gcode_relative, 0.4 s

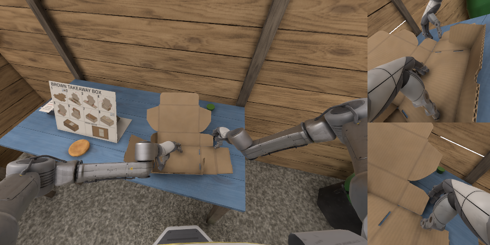R 599 -205 30, 2 25 -97, 100 -9 -1, 53, tips 13 16 134, 25 86 135, 6 86 135, -12 86 131. L 515 41 16, 0 -6 -100, -71 71 -4, 104, tips 9 11 133, 25 -113 134, 7 -112 136, -11 -113 132. Base. Camera 130 -4 764, 65 -3 -76, -5 -100 0

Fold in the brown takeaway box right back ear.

T1 G91 G1 X-28.7 Y33.2 Z28.8 A1.3 B-0.3 C0.0 S53.1
T2 G91 G1 X0.3 Y0.4 Z-0.2 A0.0 B0.0 C0.0 S92.1
T2 M100 (thumb) 0.0 -1.4 0.2
